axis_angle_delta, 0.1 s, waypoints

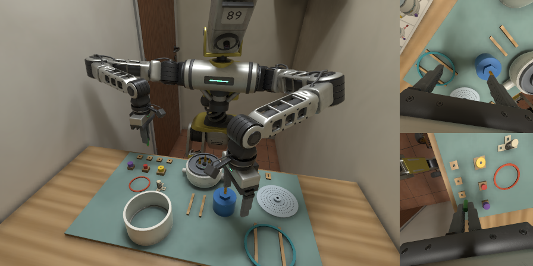R 288 -259 128, 0 -1 -100, 100 -1 0, 8. L 523 100 142, 0 0 -100, -87 -48 0, 92. Base. Camera 915 73 583, -83 -15 -53, -19 98 1

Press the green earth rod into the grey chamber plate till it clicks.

right position: 3.8 13.1 3.2; rotation: 0.89 -0.36 -0.29 0.8; gripper: 0.1
left position: 0.0 0.0 0.1; rotation: 0.30 -0.58 -0.76 0.3
base: 0.0 0.0 0.0
